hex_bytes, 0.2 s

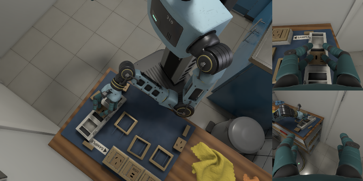R -240 688 606, -8 49 -87, -100 -5 7, 112, tips 19 -66 131, 19 66 131, -19 66 131, -19 -66 131. L -144 884 160, -54 57 -62, -76 0 65, 23, tips 19 20 131, 19 -19 131, -19 -20 131, -19 19 131. Base. Camera 987, 2 96 27, 100 -2 0

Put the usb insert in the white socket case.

80080080080080080000080080080080080080080080080080080080078D803844800800800CA1800800800800800800800800800800800800800800800
